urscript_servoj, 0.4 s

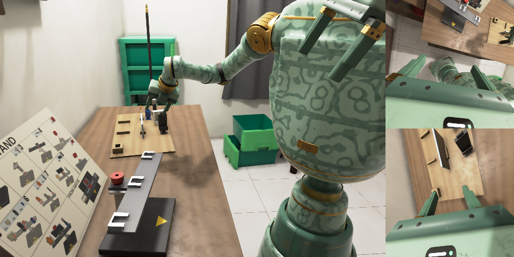R joints -21 51 27 127 76 -134 -2, 294 -557 957, 9 -52 -85, -82 44 -36, 59. L joints 107 42 -63 131 -107 106 29, 336 84 1230, 21 -38 -90, -55 -81 22, 110. Torso joints 366. Base. Camera 801 314 1302, -57 -72 -39, -78 62 0
servoj([-0.3612, 0.8976, 0.4712, 2.2100, 1.3184, -2.3431, -0.0347]) # right
rq_move(117) # right
servoj([1.8709, 0.7369, -1.0991, 2.2874, -1.8746, 1.8512, 0.5024]) # left
rq_move(0) # left
set_torso([0.366])
set_base([0.000, 0.000, 0.0000])

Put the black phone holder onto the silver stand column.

servoj([-0.6241, 0.9642, 0.4087, 2.0666, 1.0114, -2.2276, -0.3407]) # right
set_base([0.000, 0.000, 0.0001])
